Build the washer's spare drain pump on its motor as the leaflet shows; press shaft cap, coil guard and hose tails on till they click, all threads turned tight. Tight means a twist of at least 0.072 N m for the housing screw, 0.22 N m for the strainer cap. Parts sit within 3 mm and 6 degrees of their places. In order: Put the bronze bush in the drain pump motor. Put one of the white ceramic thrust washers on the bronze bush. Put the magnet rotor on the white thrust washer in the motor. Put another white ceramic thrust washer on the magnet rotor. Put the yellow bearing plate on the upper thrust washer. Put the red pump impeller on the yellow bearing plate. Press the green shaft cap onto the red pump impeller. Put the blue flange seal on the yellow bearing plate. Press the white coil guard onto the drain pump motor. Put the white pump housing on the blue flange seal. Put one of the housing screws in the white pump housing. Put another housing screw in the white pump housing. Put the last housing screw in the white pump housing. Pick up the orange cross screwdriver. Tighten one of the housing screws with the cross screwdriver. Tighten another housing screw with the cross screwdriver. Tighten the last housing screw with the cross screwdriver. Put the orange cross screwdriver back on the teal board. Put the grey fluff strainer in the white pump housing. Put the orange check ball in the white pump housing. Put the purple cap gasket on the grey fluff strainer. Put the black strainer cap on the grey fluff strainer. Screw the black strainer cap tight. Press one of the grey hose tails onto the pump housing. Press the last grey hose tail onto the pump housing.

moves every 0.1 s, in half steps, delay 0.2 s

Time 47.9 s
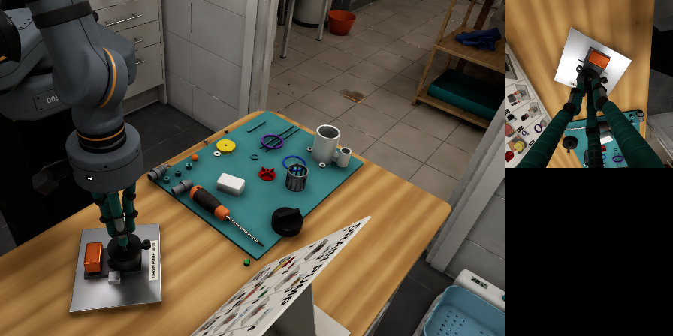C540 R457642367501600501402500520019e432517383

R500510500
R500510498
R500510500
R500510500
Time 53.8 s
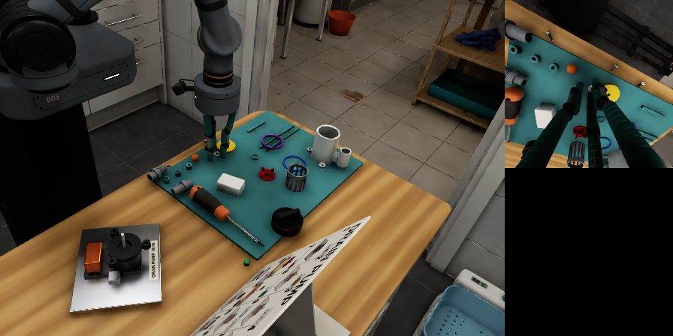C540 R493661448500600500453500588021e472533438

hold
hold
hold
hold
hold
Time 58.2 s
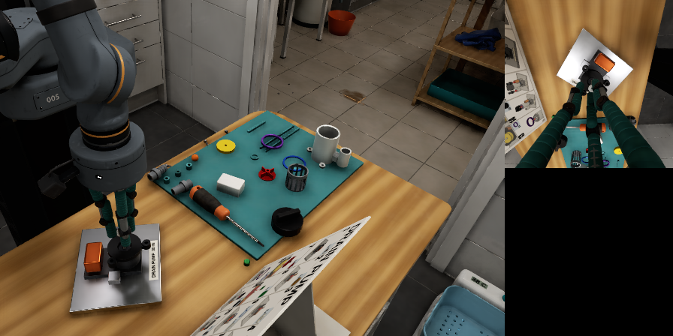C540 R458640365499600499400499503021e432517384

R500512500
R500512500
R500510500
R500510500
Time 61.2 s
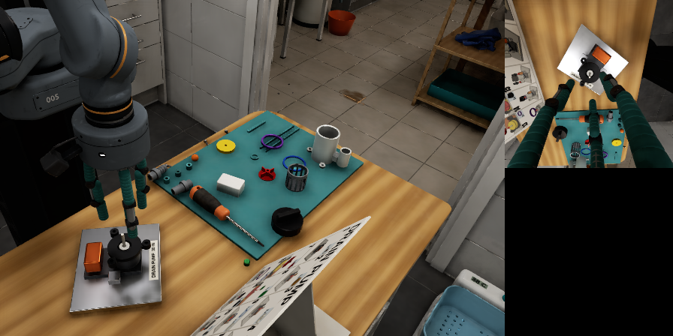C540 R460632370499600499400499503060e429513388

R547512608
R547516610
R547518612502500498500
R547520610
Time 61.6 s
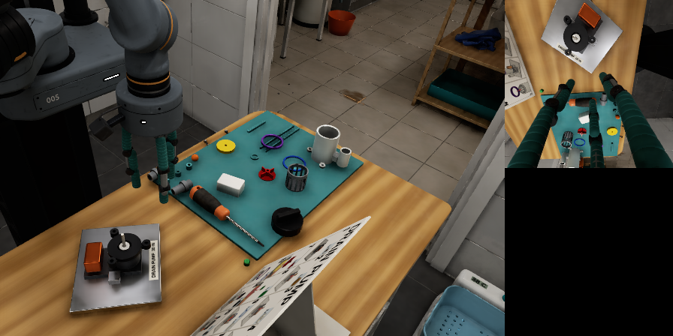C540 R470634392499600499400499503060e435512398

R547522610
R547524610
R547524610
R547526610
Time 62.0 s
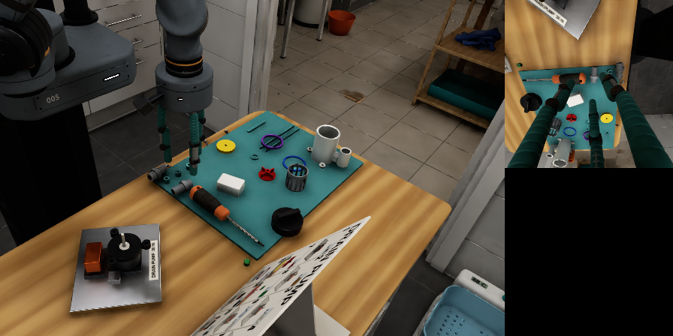C540 R481638416500600499400500503060e448515411

R547528608
R545530604
R543534598
R536538582
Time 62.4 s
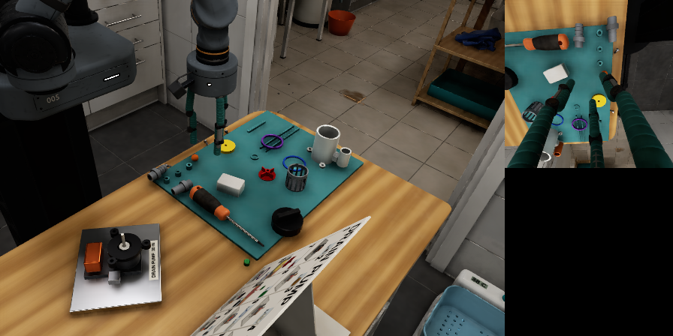C540 R491644440500600499400500504060e461520427

R526540560
R516536532e520534524
R506528512
R502516500
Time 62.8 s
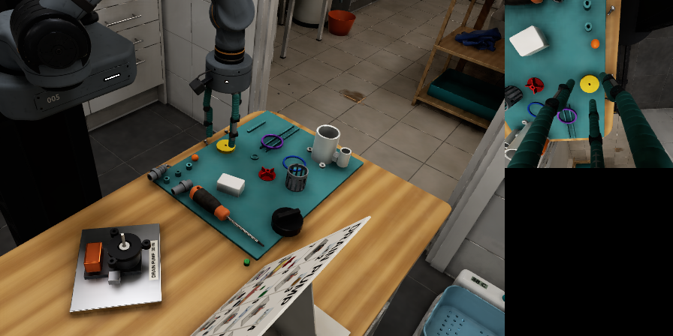C540 R498653457499600499400499503060e471528441

R502506498
hold
hold
hold
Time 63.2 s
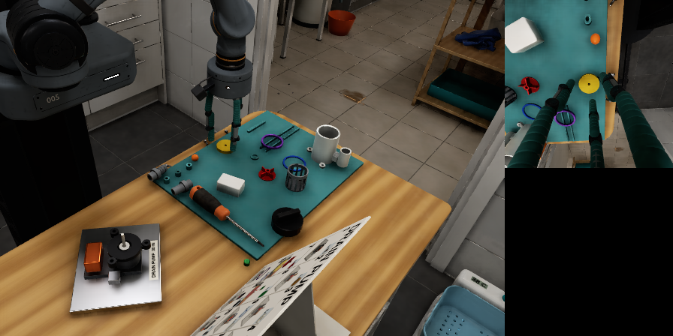C540 R499656457500600499400500503060e472532442

hold
hold
R500510502
R500518502
R500520502
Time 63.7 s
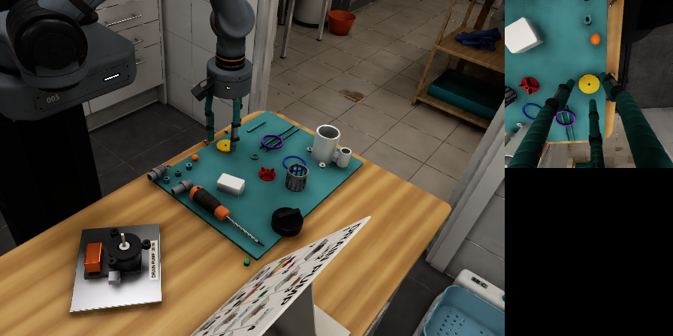C540 R499656457500600500400500503060e472532442

R500516500
R500512500
R500508500
hold
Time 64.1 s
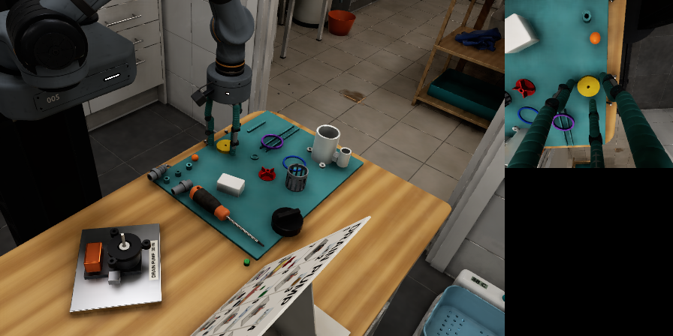C540 R499660457500600500400500503060e474534443

hold
R500500500502500500482
hold
hold
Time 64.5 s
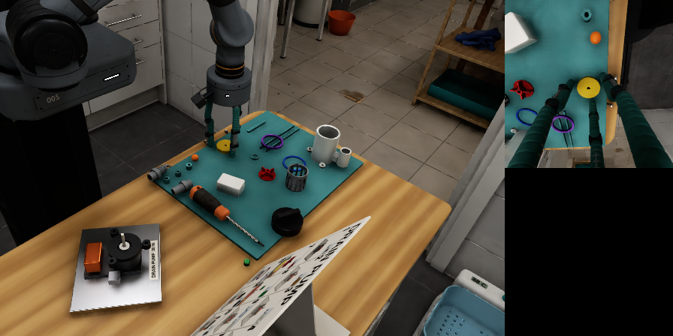C540 R499661457500600500400500503060e474535444

hold
hold
hold
hold
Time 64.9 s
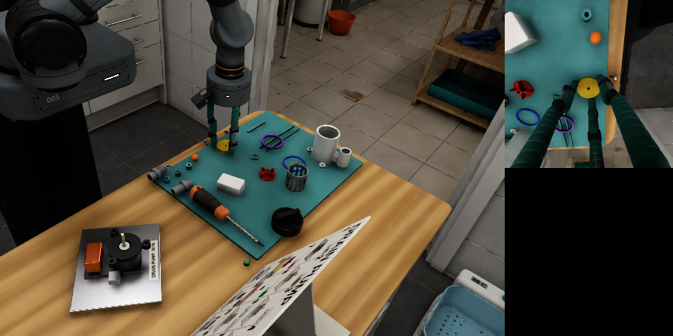C540 R499661457500600501400500503045e474535443

hold
hold
hold
hold
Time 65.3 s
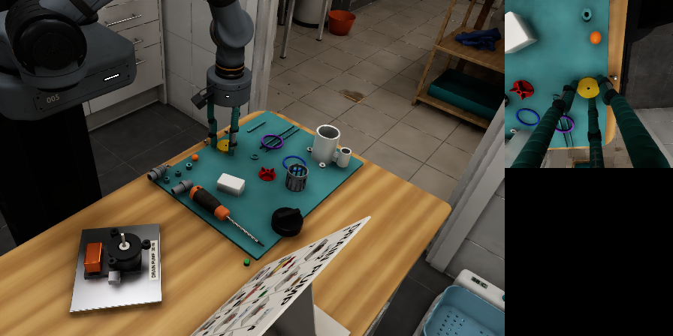C540 R499661457500600501400500503044e474535443

hold
R500482500
R498464496
R492454484
R484452466
R474454438
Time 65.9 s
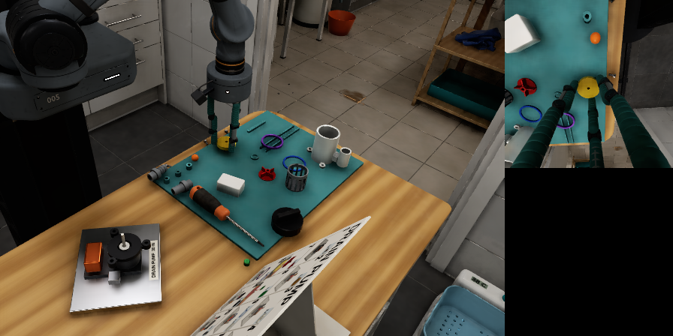C540 R499657457500600501400500503044e473532442

R463458414
R455462400
R453466396
R453470394498500502500
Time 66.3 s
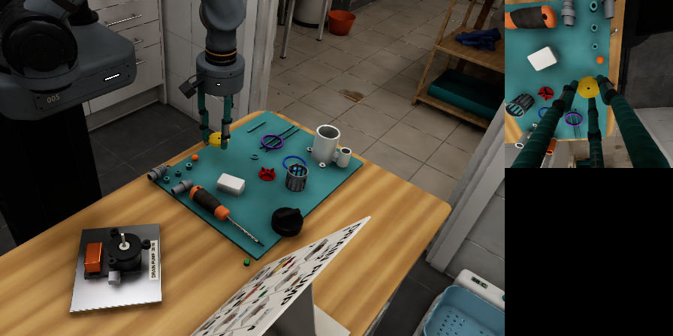C540 R493647444501600501400501503044e464523431

R453472394
R453474394
R451476392
R451476392
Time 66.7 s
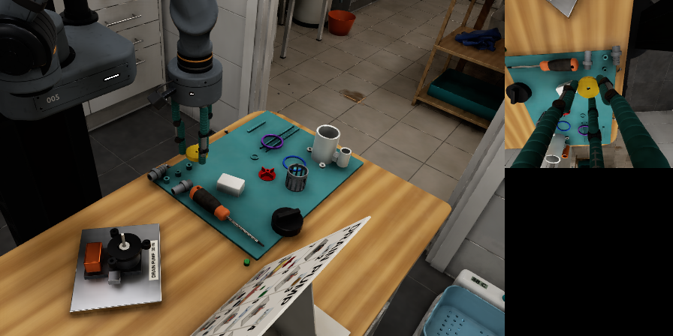C540 R482640421501600501400501503044e451516415

R453478390
R453480390
R453482390
R455486394
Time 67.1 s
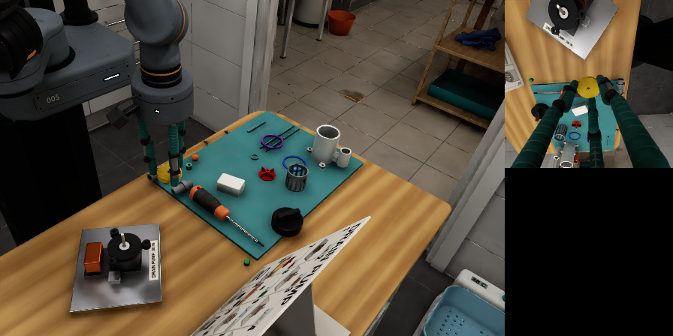C540 R471634397500600501400500503044e438512402

R459494402
R466506422
R476514444
R488520468
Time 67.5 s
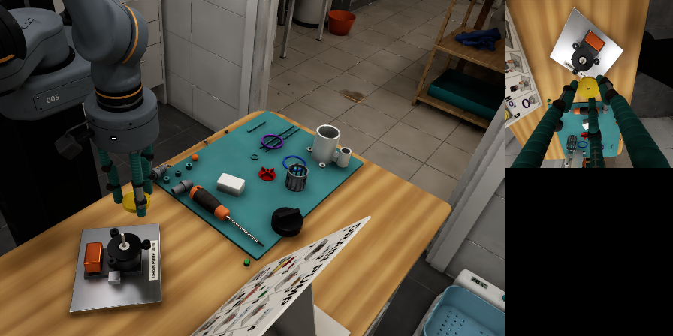C540 R461631375500600501400500503044e428512391

R496522486
R500516496
R500508500
hold
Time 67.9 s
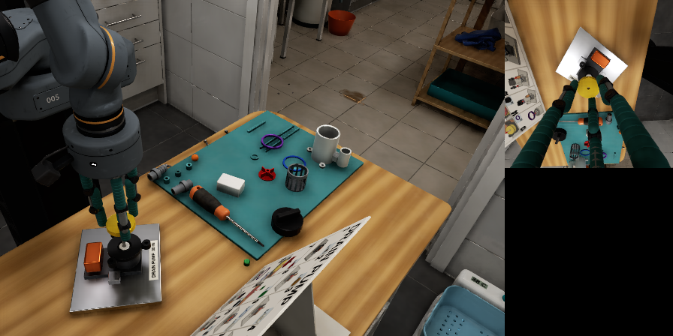C540 R457635367500600501400500503044e428514386

hold
hold
hold
hold
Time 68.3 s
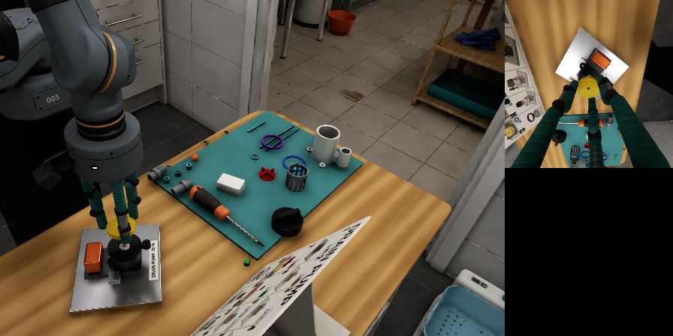C540 R457636367500600500400500503044e429515386

R500502500
R500506500
R498510500
R498512500502500500500
R500512500
R500510500
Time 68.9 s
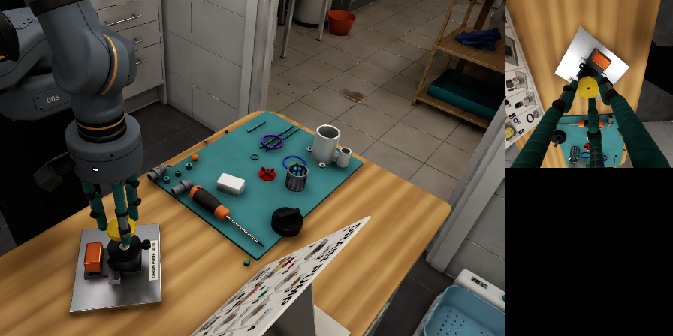C540 R457638367500600500400500503044e430515385

R500510500
R500510500
R500510500
R500512500
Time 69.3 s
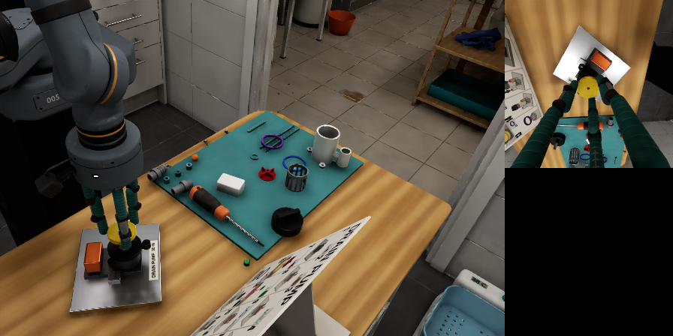C540 R457640367500600501400500503044e431517384

R500512500
R500510500
R500510500
R500512500
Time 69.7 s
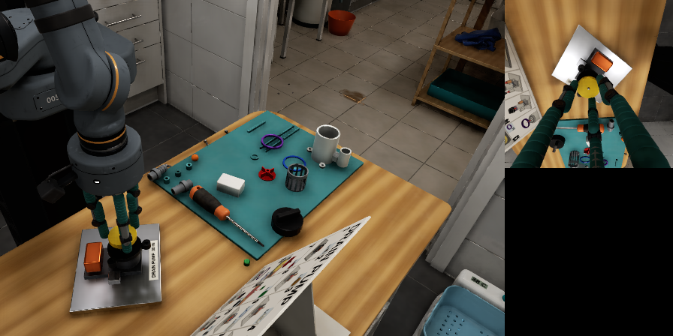C540 R457643367500600501400500503044e433518383

R500510500
R500510500
R500510500
R500510500
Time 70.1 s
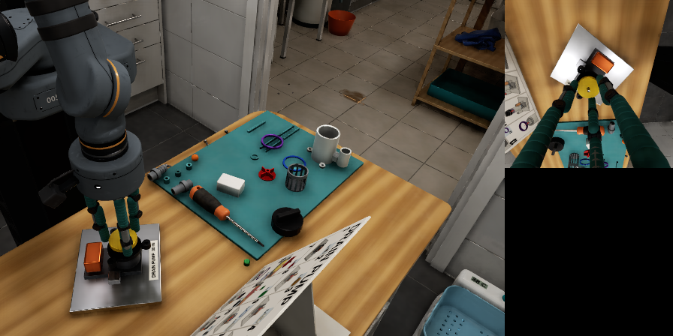C540 R457645367500600501400500503044e434519382

R500510500
R500508500
R500506500
hold
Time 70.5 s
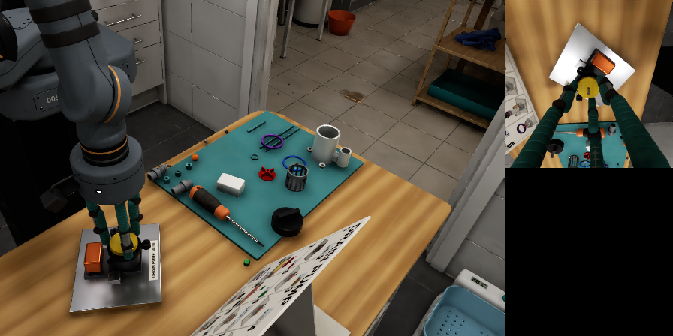C540 R457647367500600501400500503044e436521381

hold
R500502500500500500512
hold
hold
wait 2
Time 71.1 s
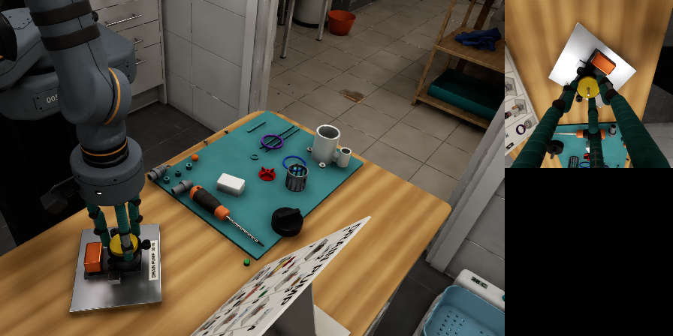C540 R457648367500600501400500503044e436521380

hold
hold
hold
hold
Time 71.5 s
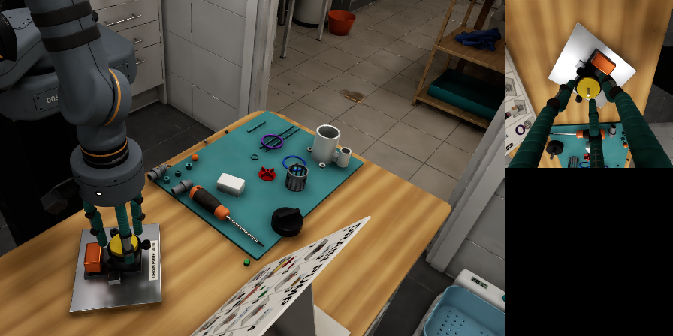C540 R457648367500600501400500503057e436521380

hold
R500480500
R502460502500500500496
R506454508
R518458518
R542468540
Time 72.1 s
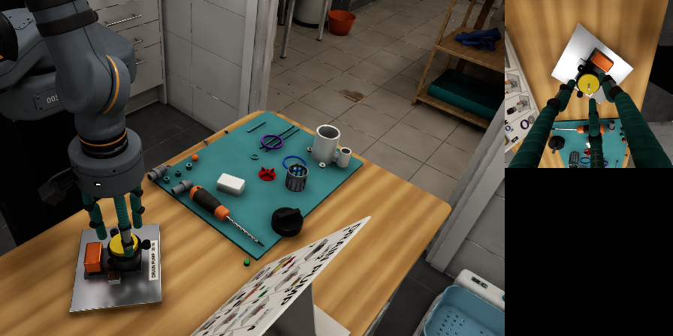C540 R457642367500600501400500503054e433519382

R564480562
R578490578e544502542
R585496587
R587502591500500500500
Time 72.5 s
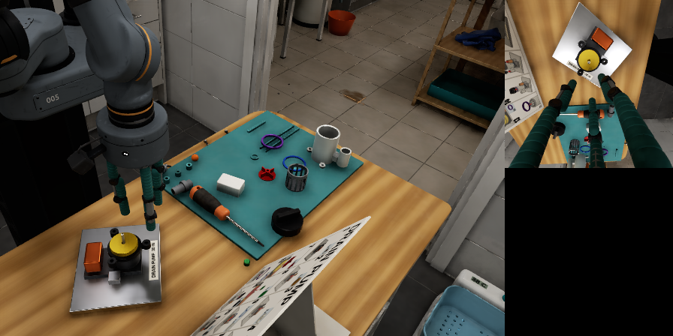C540 R468636377500600501400500503053e435515390

R589506591
R589508591500498498500
R587508589
R587510589
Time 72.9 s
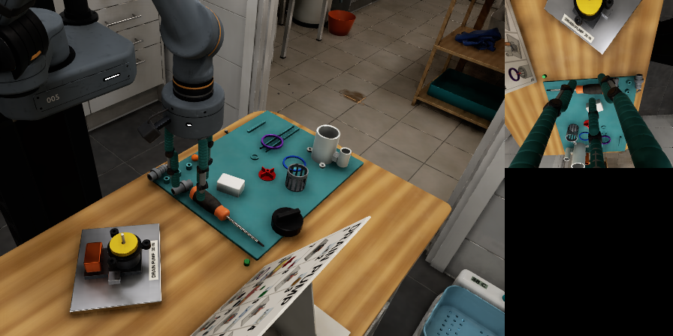C540 R488637397499600500400499503053e449517400

R587514589
R589516589
R585518587
R576524578
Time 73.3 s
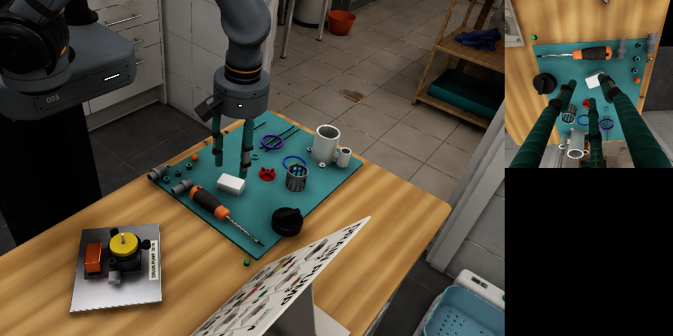C540 R507639416499600500400499503053e465522412

R564532562
R542540538
R522546518
R508542506
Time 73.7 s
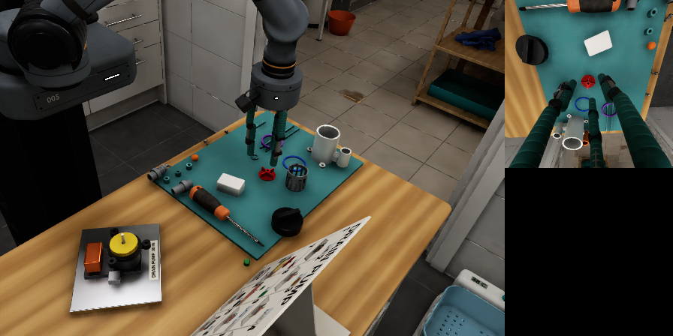C540 R523645432499600500400499503053e480531424

R502532500
R498518500
R498506498
R500502498
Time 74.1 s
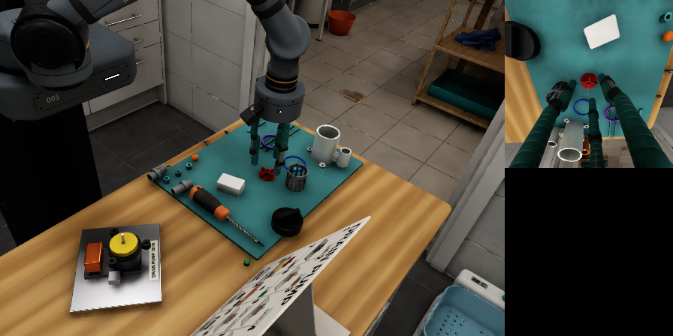C540 R524654434500600500400500503053e485537427

hold
hold
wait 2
R500510500
R500522500
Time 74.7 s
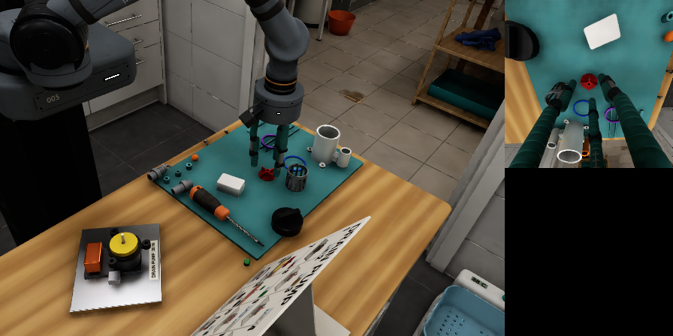C540 R524654434500600500400500503053e485537426

R500528500
R500526500
R498518500
R500510500
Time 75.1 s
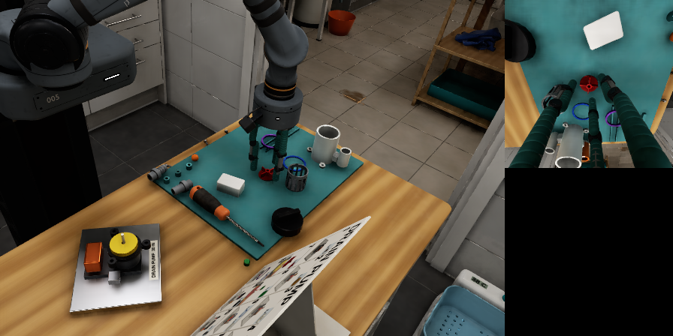C540 R524658434500600500400500503053e486540427

hold
hold
R500500500500502500482
hold
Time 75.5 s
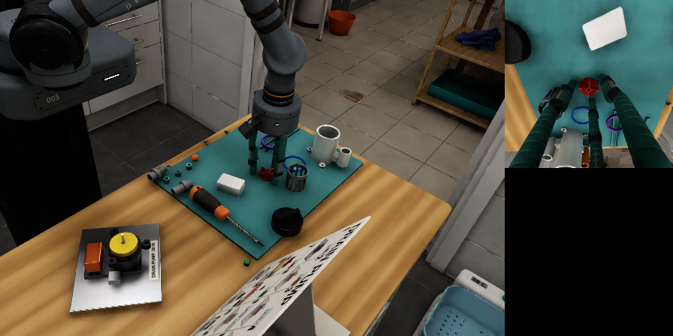C540 R524661434500600500400500503053e488542427

hold
hold
hold
hold
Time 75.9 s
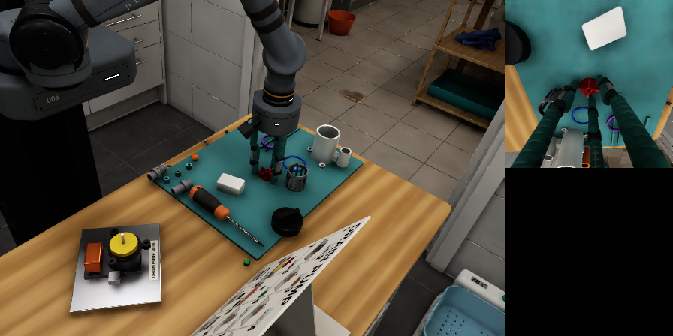C540 R524661434500600500400500503040e488542427

hold
hold
hold
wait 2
R500482500
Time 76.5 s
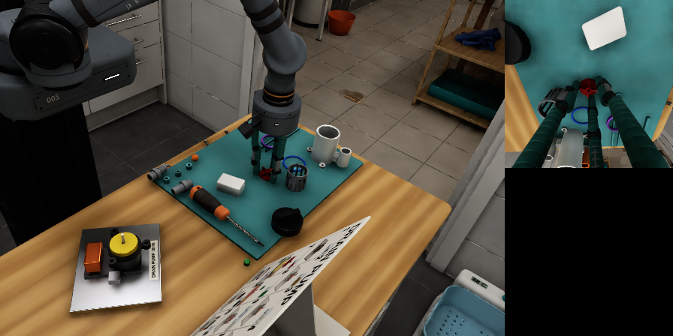C540 R524661434500600500400500503038e487542427

R498464498
R490454490
R480454480
R460454458
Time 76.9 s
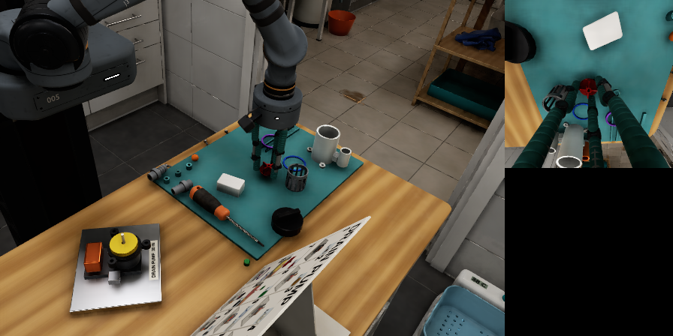C540 R524656433501600500400501503038e486539427

R440456440
R426460428e434458448
R420466422e430462446
R418470420e428466446
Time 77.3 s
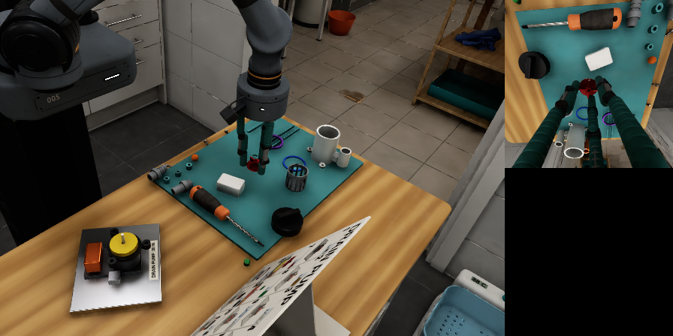C540 R514646423501600500400501503038e476529420

R420472420
R420472418
R418474418
R418476418
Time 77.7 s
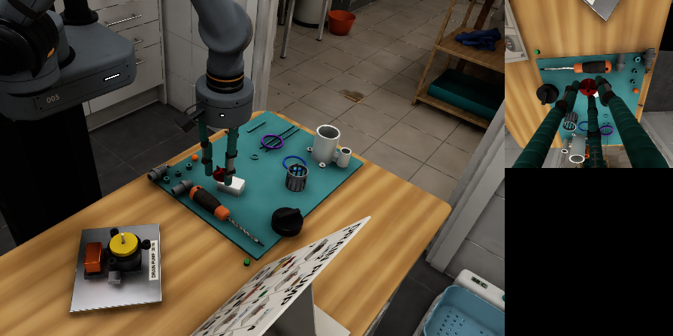C540 R496639405501600500400501503038e459521408

R418478418
R418480418
R418482418
R422488422498500502500
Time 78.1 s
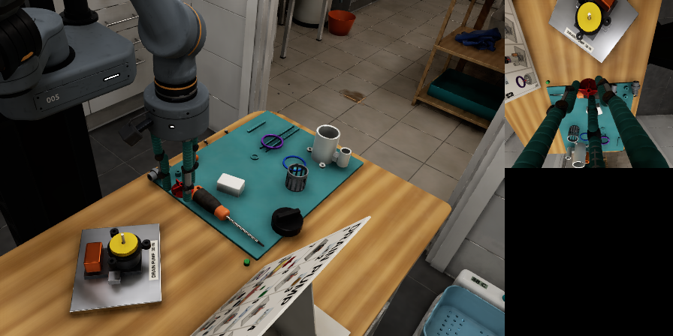C540 R478634387501600501400501503038e443515398

R430496428
R444506444
R460516460
R478522476
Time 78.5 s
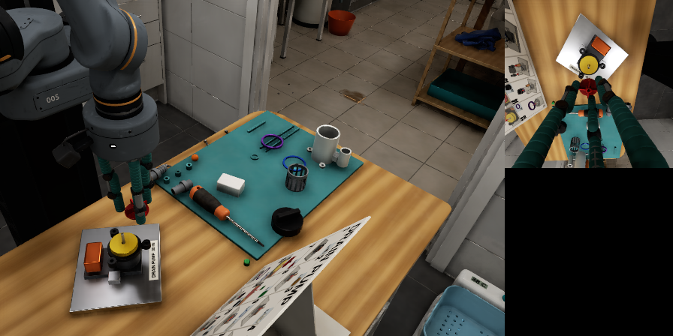C540 R461632371501600500400501503038e429513390

R494522490
R500514498
R500506502
hold
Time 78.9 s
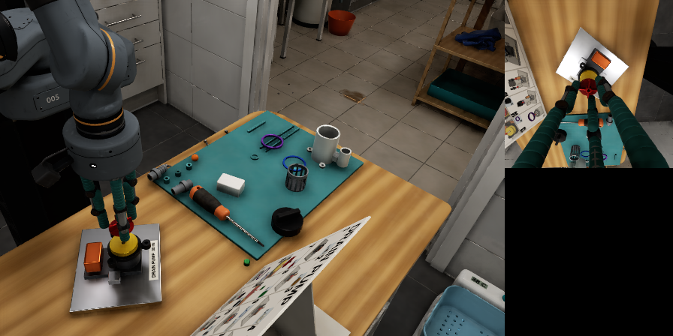C540 R457636367500600500400500503038e428515386

R500500500
hold
hold
hold
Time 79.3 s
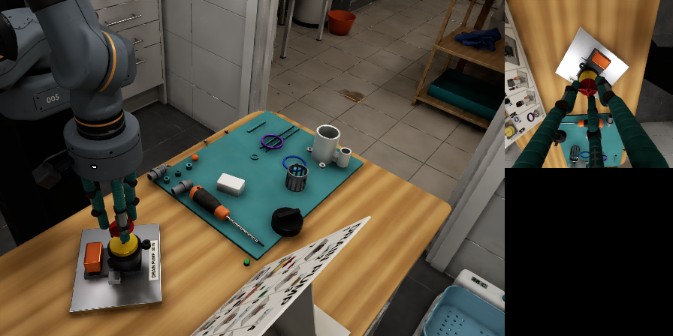C540 R457636367500600500400500503038e428515386

hold
R500504500
R500508500
R500510500
R498510500
R498510500
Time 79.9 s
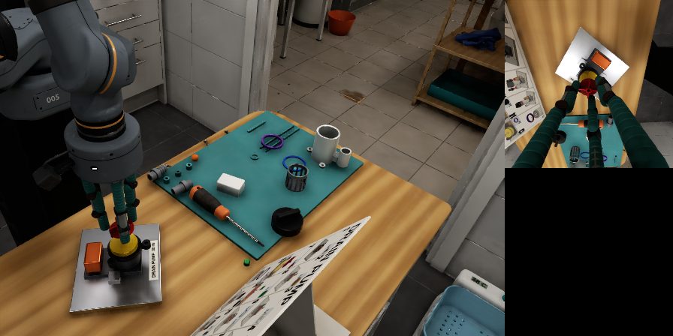C540 R457637367500600500400500503038e429515385

R500510500
R500510500
R500510500
R500510500
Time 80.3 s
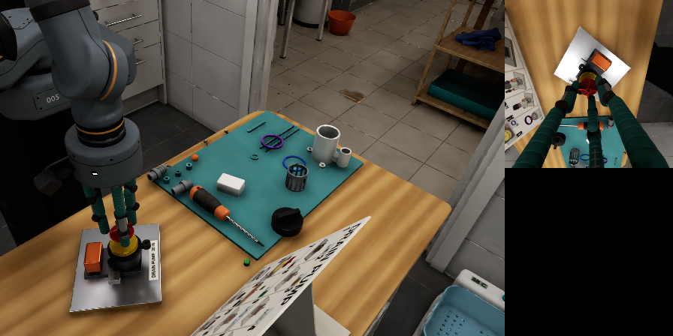C540 R457640367500600500400500503038e430516384

R500510500
R500510500
R500510498
R500510498
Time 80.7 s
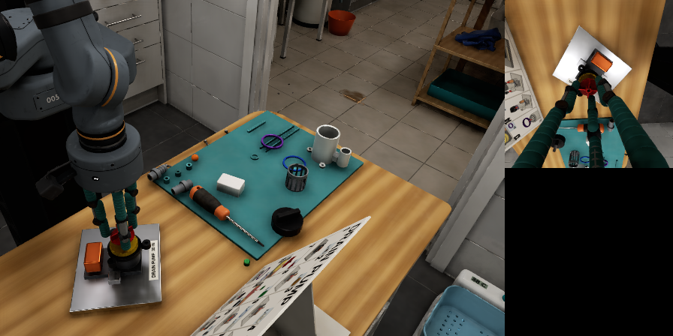C540 R457642367500600500400500503038e432518384

R500510500
R500510500
R500508500
R500508500
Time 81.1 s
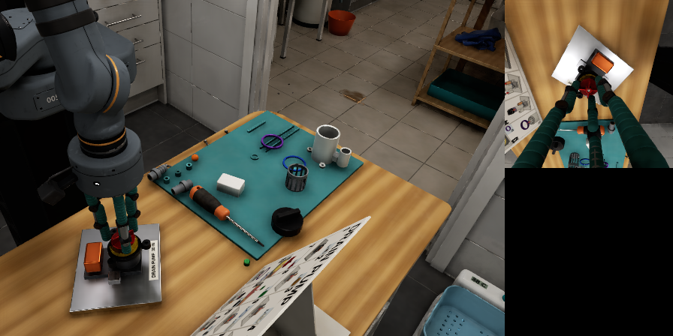C540 R457644367500600500400500503038e433519382

R500506500
hold
R500502500
hold
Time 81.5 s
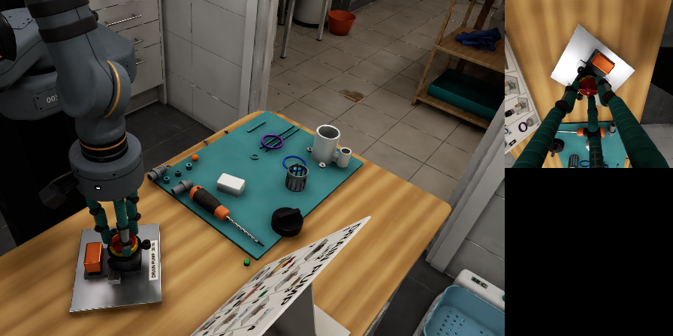C540 R457646367500600500400500503038e434520382

hold
R500502500500500500512
hold
hold
hold
